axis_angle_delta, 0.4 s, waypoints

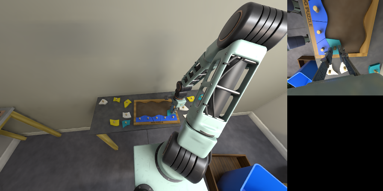R 367 -143 53, 0 1 -100, 99 16 0, 23. Base. Camera -4 127 741, 62 -6 -78, -10 -99 0

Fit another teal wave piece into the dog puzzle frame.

position: 1.4 -1.1 3.4; rotation: -0.23 -0.32 -0.92 0.3; gripper: 2.8
base: 0.0 0.0 0.0
